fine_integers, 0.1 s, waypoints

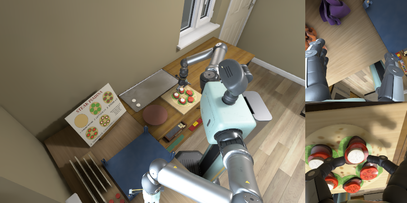R 140 -585 49, -6 -5 -100, -75 -66 8, 43, tips 0 -31 129, 23 102 129, 0 30 130, -23 103 129. L 450 367 296, 0 0 -100, 0 -100 0, 126, tips 0 76 145, 23 -74 147, 0 -74 147, -23 -74 147. Base. Camera 457 542 1216, -2 -64 -77, -100 3 1
14000,-58457,4908,27926,-12694,-478,4328,0,-3130,12852,2303,10227,12911,0,2968,13044,-2303,10251,12904,45033,36725,29565,-31415,-11,32,12610,0,7575,14486,2303,-7409,14653,0,-7409,14653,-2303,-7409,14653,0,0,0

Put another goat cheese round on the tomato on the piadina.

14595,-58211,6754,27927,-12693,-490,4341,0,-3091,12856,2303,10180,12948,0,2920,13032,-2303,10229,12916,44995,36823,29545,-31418,-20,16,12610,0,7575,14485,2303,-7410,14652,0,-7410,14652,-2303,-7410,14652,34,30,0
